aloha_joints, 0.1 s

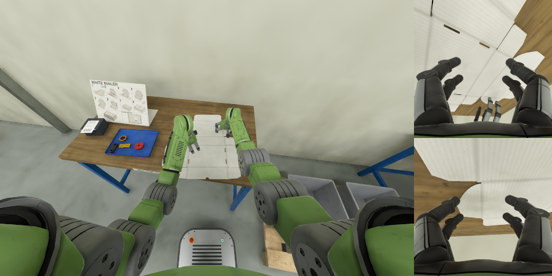R joints -6 44 7 36 162 73 74, 757 -121 54, 41 8 -91, -2 100 7, 79, tips 18 -48 146, 18 47 146, -18 47 146, -18 -48 147. L joints -12 9 33 69 141 117 -1, 603 92 98, 26 -5 -96, 87 45 21, 79, tips 18 48 147, 18 -47 147, -18 -47 147, -18 47 147. Torso joints 828. Base. Head 0 52. Camera 111 0 788, 61 0 -79, 0 -100 0
[-0.202, 0.151, 0.578, 1.207, 2.454, 2.040, -0.018, 0.63, 0.018, 0.048, 0.147, 0.018, -0.047, 0.147, -0.018, -0.047, 0.147, -0.018, 0.047, 0.147, -0.102, 0.769, 0.121, 0.634, 2.821, 1.283, 1.299, 0.63, 0.018, -0.048, 0.146, 0.018, 0.047, 0.146, -0.018, 0.047, 0.146, -0.018, -0.048, 0.147, 0.828, 0.000, 0.000, 0.000, 0.000, 0.907]

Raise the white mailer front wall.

[-0.182, 0.233, 0.502, 1.162, 2.514, 1.947, 0.177, 0.63, 0.018, 0.048, 0.147, 0.018, -0.048, 0.146, -0.018, -0.048, 0.146, -0.018, 0.048, 0.146, -0.101, 0.772, 0.118, 0.630, 2.822, 1.281, 1.299, 0.63, 0.018, -0.048, 0.146, 0.018, 0.047, 0.146, -0.018, 0.047, 0.146, -0.018, -0.048, 0.146, 0.828, 0.000, 0.000, 0.000, -0.001, 0.907]
